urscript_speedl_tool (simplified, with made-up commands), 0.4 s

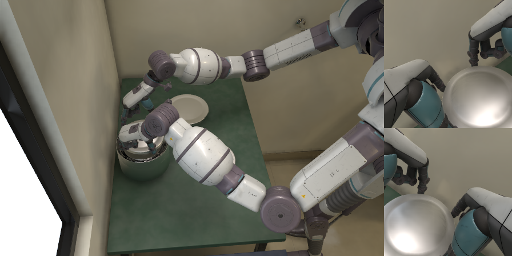R -205 977 961, 4 99 -13, -97 0 -26, 73, tips 19 -5 153, 20 119 155, 9 56 79. L -198 977 826, 1 99 14, 99 1 -12, 68, tips 20 4 154, 20 -113 155, 9 -56 79. Base. Camera 1141, 0 72 69, 100 0 0

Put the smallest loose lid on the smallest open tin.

right: speedl(in_tool([0.007, 0.015, 0.032, -0.01, -0.01, -0.03]), a=5)
right: rq_move(131)
right: set_thumb([0.000, 0.000, 0.000])
right: set_index([0.000, 0.000, 0.000])
right: set_middle([0.000, 0.000, 0.000])
left: speedl(in_tool([-0.007, -0.010, 0.034, 0.00, 0.00, 0.00]), a=5)
left: rq_move(141)
left: set_thumb([0.000, 0.000, 0.000])
left: set_index([0.000, 0.000, 0.000])
left: set_middle([0.000, 0.000, 0.000])
set_base([0.000, 0.000, 0.000])
